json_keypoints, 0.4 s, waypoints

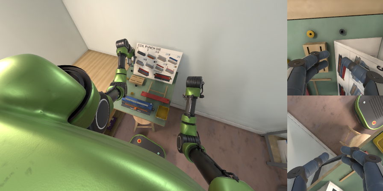R 591 -82 126, 0 0 -100, -87 50 0, 24, tips 0 -21 145, 12 20 147, -12 20 147. L 667 488 141, 0 -8 -100, 100 2 0, 26, tips 0 22 145, 12 -21 147, -12 -22 146. Base. Head 30 60. Camera 92 35 790, 43 25 -87, 50 -87 0
{"right": {"points": [591.2, -82.0, 245.6, 610.2, -93.1, 125.6, 571.9, -71.2, 125.7], "thumb": [0.0, -21.2, 145.3], "index": [11.5, 20.2, 146.9], "middle": [-11.5, 19.9, 146.8]}, "left": {"points": [667.2, 498.1, 260.3, 689.9, 488.8, 140.6, 643.8, 487.8, 140.8], "thumb": [0.0, 22.0, 145.0], "index": [11.5, -20.7, 146.6], "middle": [-11.5, -21.6, 146.3]}, "base": [0.0, 0.0, 0.000], "head": [0.524, 1.048]}

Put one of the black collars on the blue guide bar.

{"right": {"points": [591.5, -82.2, 245.5, 610.7, -93.4, 125.5, 571.7, -71.1, 125.6], "thumb": [0.0, -21.9, 145.2], "index": [11.5, 21.0, 146.9], "middle": [-11.5, 20.0, 146.8]}, "left": {"points": [690.3, 543.7, 188.8, 715.5, 537.2, 69.3, 668.4, 529.2, 69.3], "thumb": [0.0, 23.4, 145.8], "index": [11.5, -22.2, 146.9], "middle": [-11.5, -21.7, 147.0]}, "base": [-0.1, 0.0, 0.000]}
